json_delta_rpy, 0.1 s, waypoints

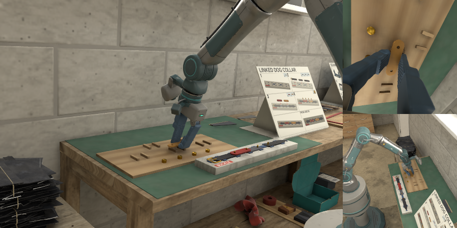R 636 -32 862, 29 0 -96, 96 -2 29, 23. Camera -98 691 1185, 71 -67 -23, -67 -74 8

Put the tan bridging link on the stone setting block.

{"arm": {"position": {"x": -3.8, "y": -6.6, "z": 34.8}, "rotation": {"roll": -0.1, "pitch": 0.6, "yaw": 0.7}, "grip": 0.22}}
